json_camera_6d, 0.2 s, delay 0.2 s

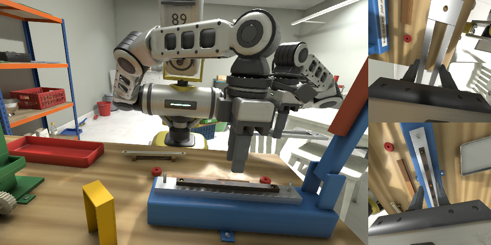R 95 70 327, -5 95 32, -3 32 -95, 30. L 261 23 519, -7 95 32, 2 -32 95, 49. Base. Camera 295, 7 -95 -32
{"right": {"position": [0.095, 0.070, 0.327], "rotation": [0.998, 0.062, -0.013, -0.032, 0.317, -0.948], "gripper": 0.030}, "left": {"position": [0.261, 0.023, 0.519], "rotation": [-0.997, -0.073, 0.001, 0.024, -0.316, 0.949], "gripper": 0.049}, "base": [0.000, 0.000, 0.000]}

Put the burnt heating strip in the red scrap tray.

{"right": {"position": [0.093, 0.101, 0.337], "rotation": [0.998, 0.062, -0.013, -0.032, 0.317, -0.948], "gripper": 0.030}, "left": {"position": [0.261, 0.023, 0.518], "rotation": [-0.997, -0.072, 0.000, 0.023, -0.316, 0.948], "gripper": 0.039}, "base": [0.000, 0.000, 0.000]}
